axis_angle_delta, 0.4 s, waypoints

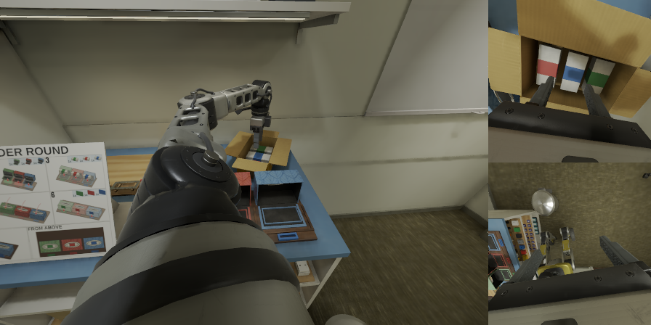R 338 -221 429, 0 0 -100, 0 -100 0, 110. L 328 680 121, 0 -1 -100, 58 82 -1, 58. Base. Head 72 35. Camera 68 84 474, 26 77 -58, 95 -31 0

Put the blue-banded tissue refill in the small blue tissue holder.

right position: 0.0 0.0 0.0
left position: 0.9 0.6 -8.0; rotation: 0.56 0.01 -0.83 1.1
base: 0.0 0.0 0.0
